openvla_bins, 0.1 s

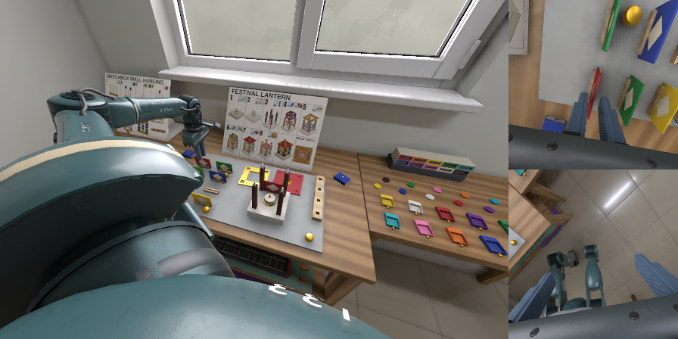R 386 122 84, 0 74 67, 66 50 -56, 110. L -220 -60 750, 0 75 66, -31 63 -71, 16. Base. Head 48 42. Camera 529, 0 -74 -67

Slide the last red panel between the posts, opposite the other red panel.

128 128 128 128 128 128 255 128 130 130 128 128 128 37 128 128 128 128 128
